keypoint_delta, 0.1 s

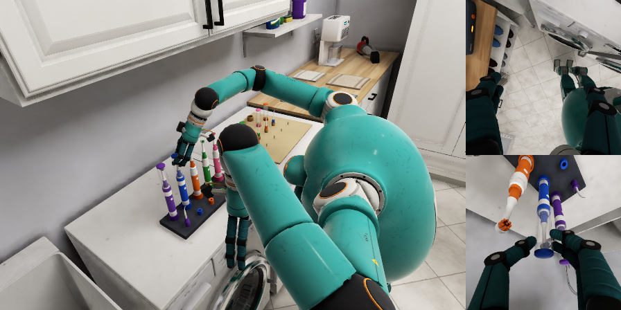R -228 532 794, -52 85 -11, 24 2 -97, 21, tips 0 -20 146, 12 18 147, -12 19 147. L -11 495 424, 0 100 -1, 27 1 96, 126, tips 0 75 145, 12 -74 147, -12 -74 147. Base. Camera 772, -4 55 83, 100 7 0

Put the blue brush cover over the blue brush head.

R500500499499500506501500497t500498500i500502500m500502500 L500500500 B500500500
